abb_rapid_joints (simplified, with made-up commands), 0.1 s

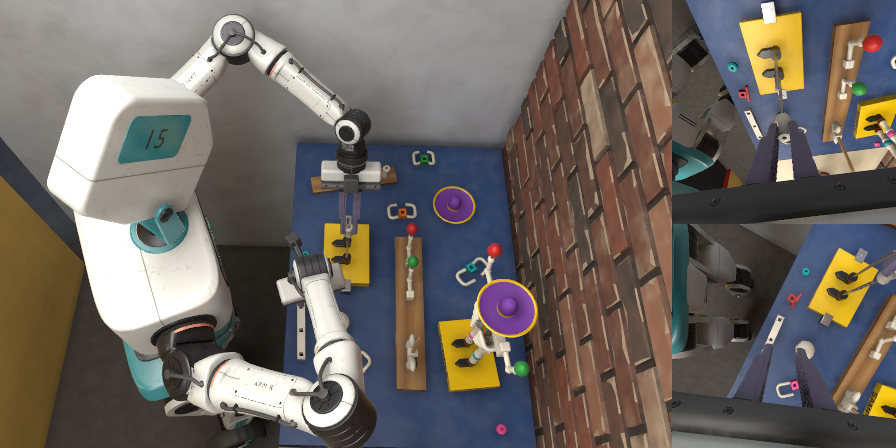R joints 134 38 -128 137 -69 53 -4, 299 -116 215, 1 15 -99, 100 -7 0, 34. L joints 111 25 -117 91 136 -59 114, 444 11 217, -18 -43 -88, 92 -39 0, 16. Torso joints 392. Base. Camera 177 -539 1474, 17 41 -90, 93 -37 1
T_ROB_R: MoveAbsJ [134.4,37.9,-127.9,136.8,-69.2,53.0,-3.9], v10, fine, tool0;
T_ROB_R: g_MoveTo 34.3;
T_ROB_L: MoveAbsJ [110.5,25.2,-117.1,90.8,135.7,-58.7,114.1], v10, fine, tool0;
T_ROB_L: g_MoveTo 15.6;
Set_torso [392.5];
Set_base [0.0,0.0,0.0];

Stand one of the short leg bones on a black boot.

T_ROB_L: MoveAbsJ [109.9,25.1,-117.3,90.7,135.2,-58.2,114.0], v50, fine, tool0;
T_ROB_L: g_MoveTo 0.1;
